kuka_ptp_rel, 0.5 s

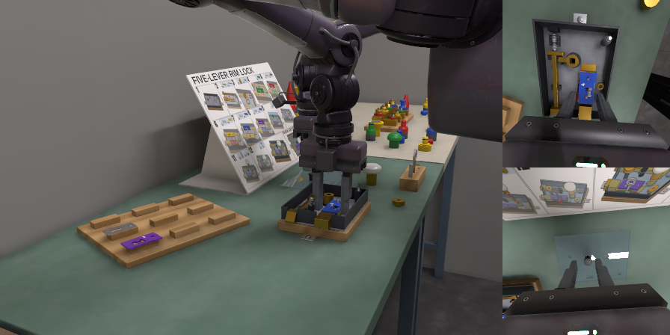R joints 96 19 -112 79 -72 9 -53, 539 -96 897, 0 0 -100, 38 -92 0, 34. L joints 102 26 -117 127 -66 -4 120, 321 79 896, 0 -1 -100, -93 -37 0, 39. Torso joints 745. Base. Camera -214 708 1208, 74 -61 -28, -64 -77 -2

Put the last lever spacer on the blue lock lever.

R: PTP_REL {A1 0.01, A2 -0.01, A3 0.01, A4 0.05, A5 -0.01, A6 -0.02, A7 0.05}
L: PTP_REL {A1 2.73, A2 2.01, A3 2.24, A4 1.79, A5 -1.92, A6 3.34, A7 0.25}
L: GRIP(35.5)
